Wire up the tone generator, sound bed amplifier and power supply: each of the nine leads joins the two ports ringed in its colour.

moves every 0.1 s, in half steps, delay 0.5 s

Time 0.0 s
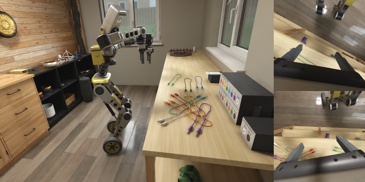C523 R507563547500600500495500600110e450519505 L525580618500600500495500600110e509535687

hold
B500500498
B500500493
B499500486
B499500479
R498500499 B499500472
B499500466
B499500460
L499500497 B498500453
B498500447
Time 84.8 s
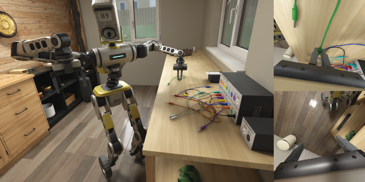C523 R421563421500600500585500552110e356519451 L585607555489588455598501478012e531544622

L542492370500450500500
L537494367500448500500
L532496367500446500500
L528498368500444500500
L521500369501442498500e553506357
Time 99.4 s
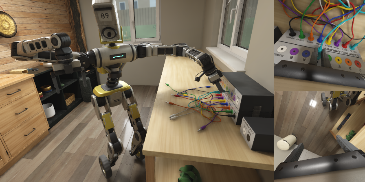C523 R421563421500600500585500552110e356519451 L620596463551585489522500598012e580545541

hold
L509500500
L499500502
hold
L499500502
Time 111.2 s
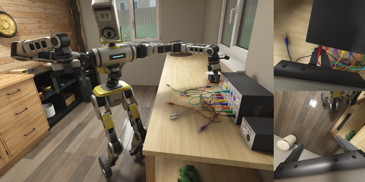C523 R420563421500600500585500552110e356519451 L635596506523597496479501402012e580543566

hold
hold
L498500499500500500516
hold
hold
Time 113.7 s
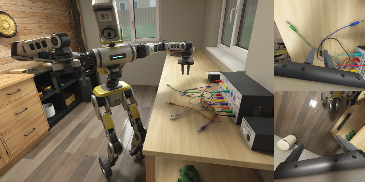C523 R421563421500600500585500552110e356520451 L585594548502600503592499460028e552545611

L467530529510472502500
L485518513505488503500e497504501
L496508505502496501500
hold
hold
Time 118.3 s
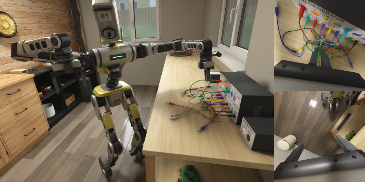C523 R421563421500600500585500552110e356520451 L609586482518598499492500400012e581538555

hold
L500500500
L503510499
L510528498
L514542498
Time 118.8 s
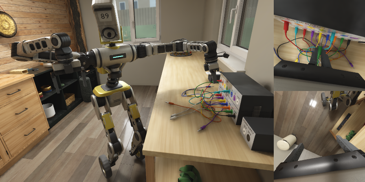C523 R421563421500600500585500552110e356520451 L615587476524597495477500403012e581539548

L516546499500498500500
L517536497
L518518495
L518504495
L520498496
L514498498
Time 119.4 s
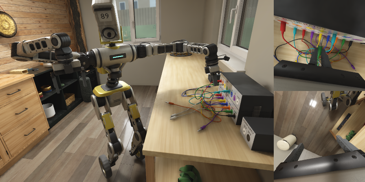C523 R421563421500600500585500552110e356520451 L617592475524597495478500403012e581541547

L507500499
hold
L500500500
hold
L510500498
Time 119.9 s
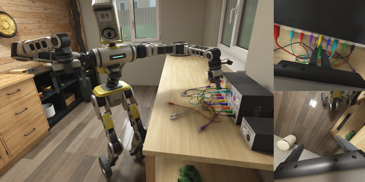C523 R421563421500600500585500552110e356520451 L621597474524597495478500402012e581543544

L527500495
L536500493
L539500492
L534500494
hold
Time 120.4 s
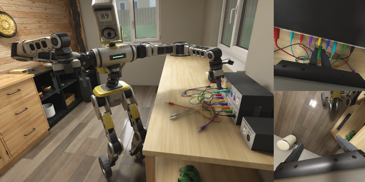C523 R421563421500600500585500552110e356520451 L623597474524597495478500402012e581543543

L512500499
L503500499
L497500501
L497500501
hold
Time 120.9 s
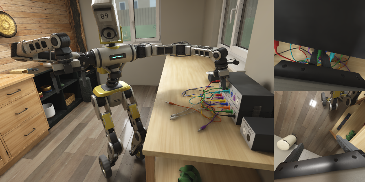C523 R420563421500600500585500552110e356520451 L628597473522598496478501402012e580543537

hold
L497500501500500500512
hold
hold
hold
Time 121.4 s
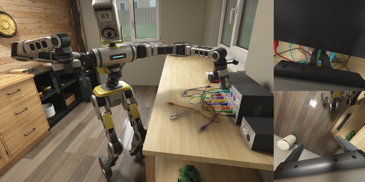C523 R421563421500600500585500552110e356520451 L628597473524597495478500402012e580543539

L498494499
L491484500
L478470510501502503500
L463458523501504507500e504478535
L446458541504506520500
L428466566507512532500
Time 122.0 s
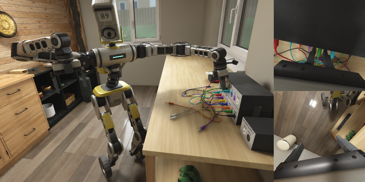C523 R421563421500600500585500552110e356520451 L628597473524597495478500402024e580543539

L417486589514518542500
L409504606517522550500
L412522605519522550500
L425536591517520543500
L445538567514514531500
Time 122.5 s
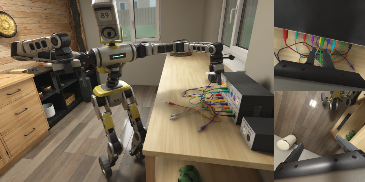C523 R421563421500600500585500552110e356519451 L618588480514599496475500403024e581539550

L468530540509508519500
L485520519504504511500
hold
L499502502502500501500
hold
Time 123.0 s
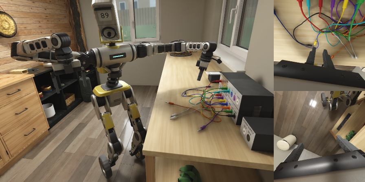C523 R421563421500600500585500552110e356519451 L596592505475596512457500410024e580543565

hold
L497520503500504500476
L491542505500508500500
L488556508500510500500e500506504
L486562507500512500500e500502504
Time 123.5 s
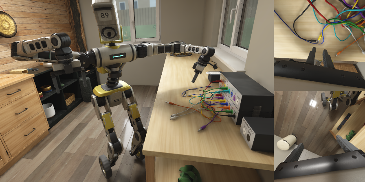C523 R421563421500600500585500552110e356519451 L593595509469594516455500411024e580544566

L486564507498512499500e499508502
L488562508500510500500
L492550507500508500500
L497538503
L498528499
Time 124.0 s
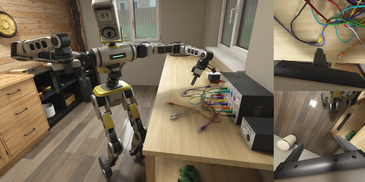C523 R421563421500600500585500552110e356520451 L591604510470594518450500414000e580545567

L500522500
L500512500
L500504500
hold
hold
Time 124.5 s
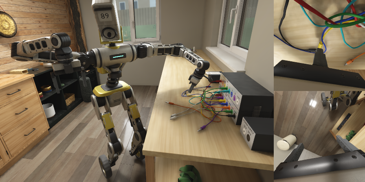C523 R421563421500600500585500552110e356520451 L589618512472594520443500418000e580548566

L500500500500500500522
hold
hold
hold
hold
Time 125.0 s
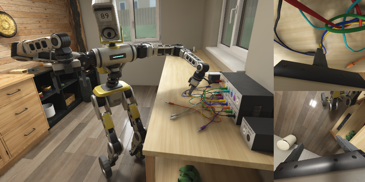C523 R421563421500600500585500552110e356520451 L589620511472594519444500417000e580548566

L500506500
L500512500
L500516500
L500514500
L500510500
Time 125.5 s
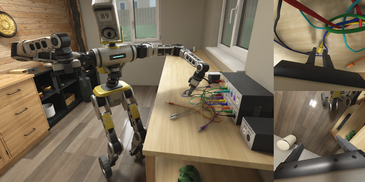C523 R421563421500600500585500552110e356520451 L589620511472594519444500417022e580548566

hold
hold
hold
L500500500500500500478
hold
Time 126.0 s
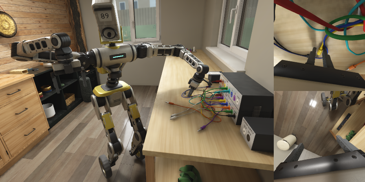C523 R421563421500600500585500552110e356520451 L589624512472594519444500417022e580549565

hold
hold
hold
hold
L501488498
L503472499
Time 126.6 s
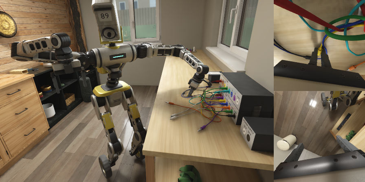C523 R421563421500600500585500552110e356520451 L589624512472594519444500417012e580549565

L503450499
L503434497
L504420495
L506414496500496500500
L508420493499486497500
L509434489497472492500
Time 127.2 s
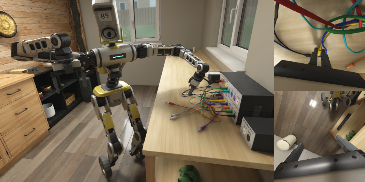C523 R421563421500600500585500552110e356520451 L590618511472594519444500417012e580548566

L512454484495452487500
L515470481493434481500
L521478479495424478500
L523482480498418475500
L523486480502416477500e497490505
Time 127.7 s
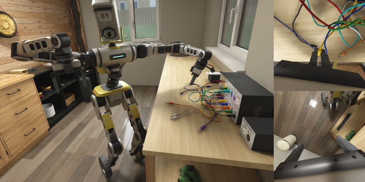C523 R421563421500600500585500552110e356520451 L591597509473595515453500412012e579544568

Re500496500 L522486481506416478500e502488496
L521486483508414484500
L518488484508412488500
L519488482505412494500
L519490482502412496500
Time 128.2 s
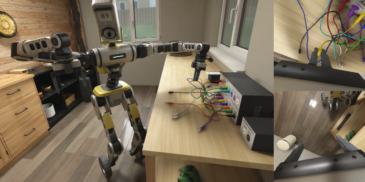C523 R421563421500600500585500552110e356520451 L596591504487599499514501401012e578543573

L516490483501412498500
L516490483500412500500e503492479
L517490482497412501500e503488479
L517492482496414500500
L516494479490414498500
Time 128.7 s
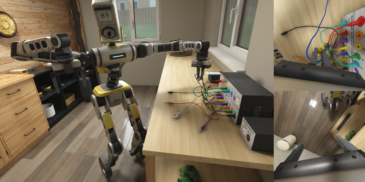C523 R421563421500600500585500552110e356519451 L601588499500600500581500442012e579541569

L518494480483414494500
L520496481480416491500
L523496480480416486500
L523498480483416484500
L523498484486420483500
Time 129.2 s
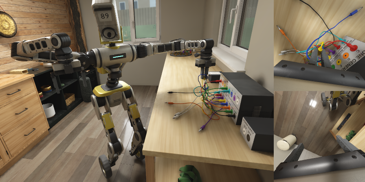C523 R421563421500600500585500552110e356520451 L606586494501600497598500520012e580540563

L525500485490432482500e501496487
L526504488493446486500e503494479
L523506493495466491500e502498486
L517508497498484495500e501498487
Le501498494
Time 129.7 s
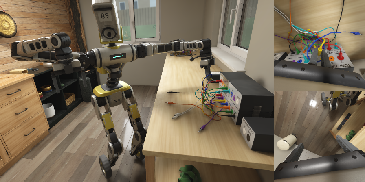C523 R421563421500600500585500552110e356519451 L612585489520597488555500584012e580541565

hold
hold
L500500500
L502504501
L507520499500500496500
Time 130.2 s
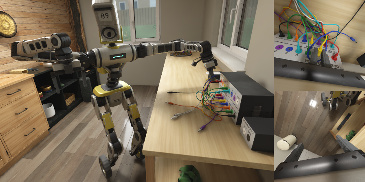C523 R421563421500600500585500552110e356520451 L617586487533594492522500598012e581540561

L512538497498498490500
L515546496497498488500
L516544499497500488500
L517528497
L518510495499500497500
L520500496
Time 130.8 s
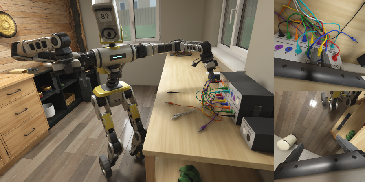C523 R421563421500600500585500552110e356520451 L618588487534594492522500597012e581540561

L519500498
L511500496
hold
hold
hold
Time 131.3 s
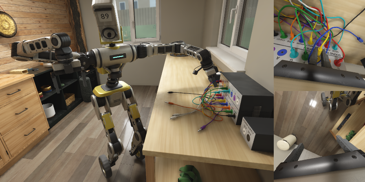C523 R421563421500600500585500552110e356520451 L623597485541591491521500598012e581543560

L520502496
L536502493
L539500492
L535500492
L528500493
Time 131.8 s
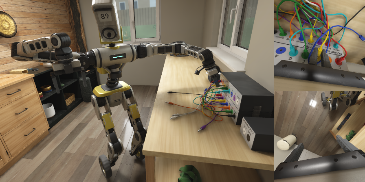C523 R421563421500600500585500552110e356520451 L625597485541591491521500598012e581543559

L518500495
L505500498
L497500501
L496500500
hold
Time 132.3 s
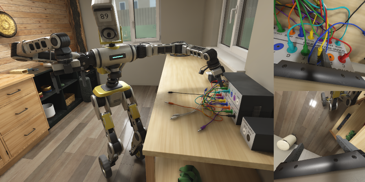C523 R420563421500600500585500552110e356520451 L631597484540591492521500598012e581543555

hold
L496500500500500500516
hold
hold
hold
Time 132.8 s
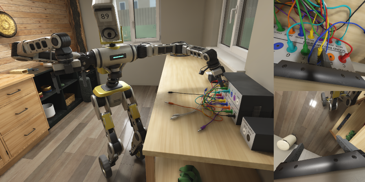C523 R421563421500600500585500552110e356520451 L631597484541591491521500598012e581543556

hold
hold
hold
hold
hold
hold
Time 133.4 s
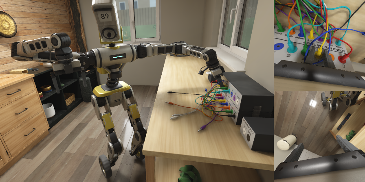C523 R421563421500600500585500552110e356520451 L631597484541591491521500598028e581543556

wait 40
L497494501
L492486503
L485472509500496500500
L478458519499490502500
L476454537501476503500
L483458560501456503500
L490470584500438504500
L498484600499424506500e492490536
L501498608499418506500
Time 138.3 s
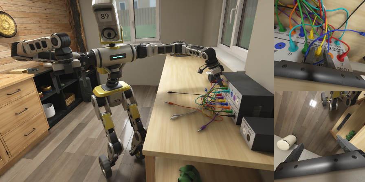C523 R421563421500600500585500552110e356520451 L629594485542591491520500598028e581543557

L500510610499416506500
L499522607499422506500
L501526602502430505500
R500498504 L501524593505446503500
L502518576510468502500
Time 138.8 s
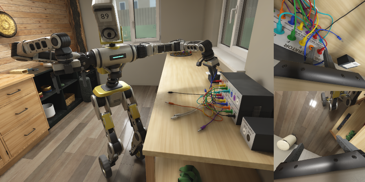C523 R421563421500600500585500552110e356520451 L625585505537592511468501595027e579540568

L502510563513484501500
hold
hold
hold
L503496537
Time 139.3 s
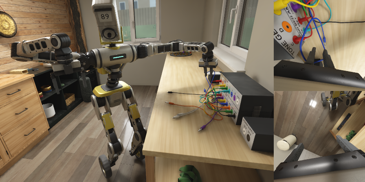C523 R421563420500600500585500552110e356519451 L625591521522595521422504563025e578542574

R496498505 L503496532
R496498505
L498498523512500503500
L492500512506502505500
L487504494502502505500
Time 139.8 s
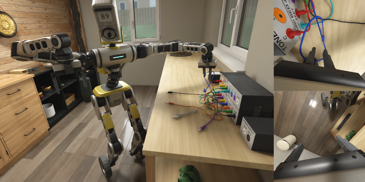C523 R421563421500600500585500552110e356519451 L625593525520595522418504556026e577543576

L484506482499502506500
L479504473493504510500
L477502469487504514500
L471500471479502517500
L468494479471502520500
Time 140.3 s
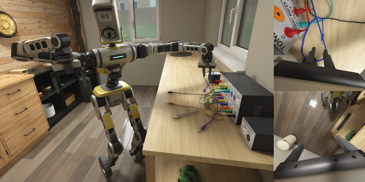C523 R421563421500600500585500552110e356520451 L624593525518596523417502556027e577543575

L467490485468502523500
L467490489468500523500
L472490489471500520500
L476492491477500516500
L484496492486500511500
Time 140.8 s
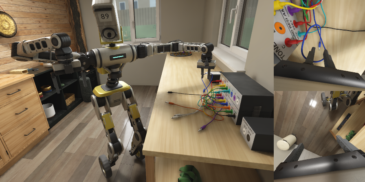C523 R421563421500600500585500552110e356520451 L617594518507599509417500556028e577543577

hold
hold
hold
hold
hold
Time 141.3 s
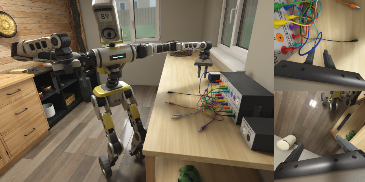C523 R421563421500600500585500552110e356520451 L609591516489598484418500557028e574543584

L500498500
hold
hold
hold
L508496506504500495500
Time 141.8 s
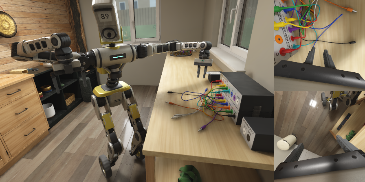C523 R421563421500600500585500552110e356520451 L609591515488598483418500557028e574543584

L519490515514500489500
L539488531530498478500
L557492544544498472500
L563502549548500467500
L558512546546500468500e509496471
